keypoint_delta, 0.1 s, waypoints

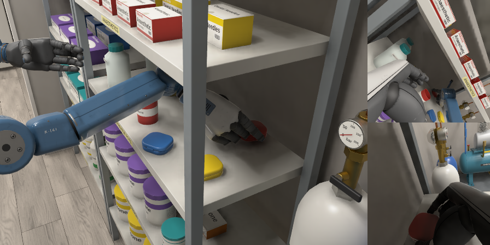R 184 521 835, 68 67 30, 41 0 -91, 47, tips 21 17 176, 22 110 178, 9 62 90, -14 59 81, -31 59 73. L -402 360 1014, 67 -4 -74, -74 -12 -67, 136, tips 21 15 175, 30 -148 177, 6 -149 178, -18 -150 173, -40 -147 146. Camera 555, -1 51 86, 100 1 0

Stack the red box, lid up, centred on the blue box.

R419480485505499486493499513t502511500i501489499m500501499r500503499l501500500 L500500499500500500500499500
